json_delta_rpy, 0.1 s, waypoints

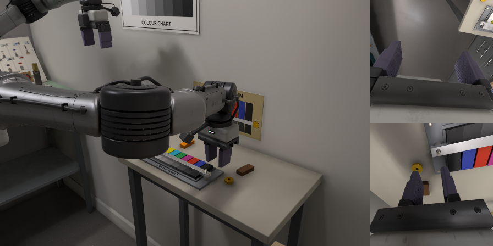R 462 -512 68, 1 0 -100, 3 100 0, 33. L 449 -11 331, 0 0 -100, 0 -100 0, 94. Base. Camera -92 -922 464, 67 63 -39, 68 -73 -3

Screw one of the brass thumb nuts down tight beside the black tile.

{"right": {"position": {"x": 7.0, "y": -33.3, "z": -28.6}, "rotation": {"roll": -0.3, "pitch": 0.8, "yaw": 21.3}}, "left": {"position": {"x": 0.1, "y": 0.0, "z": -0.1}}, "base": {"forward": 0.6, "left": 0.0, "turn_left": 0.0}}
